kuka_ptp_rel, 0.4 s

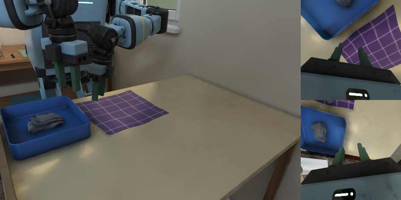R joints 106 29 -82 76 88 -96 -70, 577 -179 1022, -1 2 -100, 89 46 0, 40. L joints 102 9 -95 86 88 -76 -61, 458 -47 918, -4 -14 -99, -67 74 -8, 47. Torso joints 468. Base. Camera 1143 -339 1246, -71 56 -42, 60 80 5

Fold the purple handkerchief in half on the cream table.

R: PTP_REL {A1 -4.10, A2 -1.24, A3 -0.55, A4 15.08, A5 1.17, A6 1.19, A7 0.14}
L: PTP_REL {A1 1.74, A2 8.34, A3 -4.01, A4 -0.65, A5 -0.83, A6 -0.93, A7 -37.71}
L: GRIP(44.1)
